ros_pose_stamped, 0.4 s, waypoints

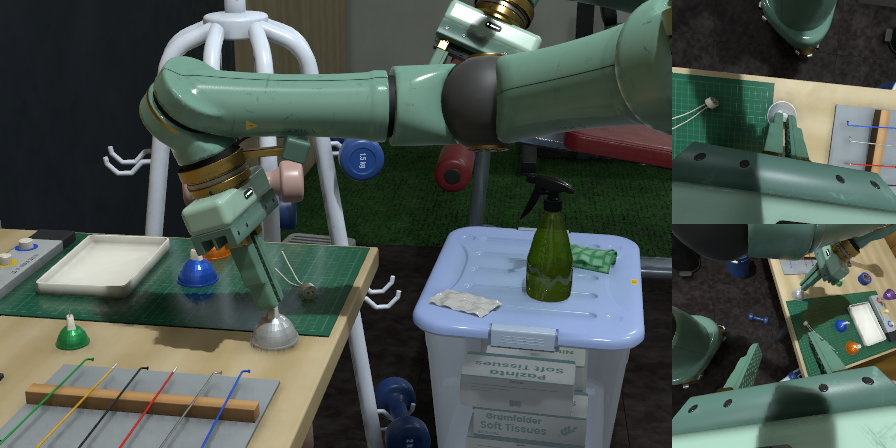R 525 83 198, -7 67 -74, 78 50 38, 66. L 535 342 51, -26 -22 -94, -52 85 -5, 5. Camera -245 920 454, 72 -62 -32, -66 -75 -2
right_pose: {position: {x: 0.5251, y: 0.0833, z: 0.1980}, orientation: {x: -0.391, y: -0.847, z: -0.310, w: 0.185}}
right_gripper: {position: 0.0656}
left_pose: {position: {x: 0.5355, y: 0.3415, z: 0.0511}, orientation: {x: 0.260, y: -0.950, z: 0.072, w: 0.158}}
left_gripper: {position: 0.0054}

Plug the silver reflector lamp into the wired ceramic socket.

right_pose: {position: {x: 0.5570, y: 0.0984, z: 0.1837}, orientation: {x: -0.476, y: -0.762, z: -0.378, w: 0.223}}
left_pose: {position: {x: 0.5634, y: 0.3086, z: 0.0885}, orientation: {x: 0.153, y: -0.972, z: 0.099, w: 0.147}}
left_gripper: {position: 0.0003}
